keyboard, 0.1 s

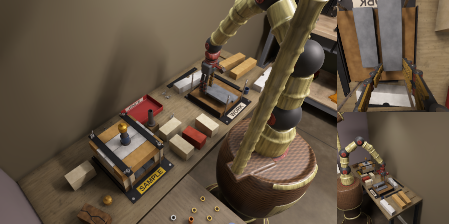R 224 892 1000, 0 100 0, -70 0 -72, 53. Base. Camera 981, 0 74 67, 100 0 0

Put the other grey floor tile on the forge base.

> f4 x12
